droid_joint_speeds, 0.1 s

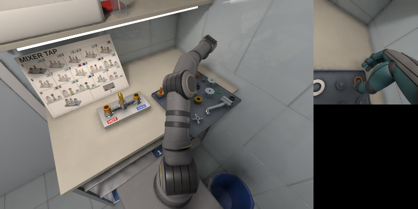R joints 30 52 -46 55 56 53 -35, 465 -469 97, 0 1 -100, 77 -64 0, 39, tips 13 13 104, 20 66 105, 5 65 106. Torso joints 464. Base. Head -34 50. Camera 3 114 592, 53 -36 -77, -56 -83 0

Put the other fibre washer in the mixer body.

[0.24, 0.42, 0.00, -0.45, 0.00, -0.10, 0.41, 0.51, 0.000, 0.000, 0.000, 0.000, 0.000, 0.000, 0.000, 0.000, 0.000, 0.000, 0.000, 0.000, 0.00, 0.00, 0.00]
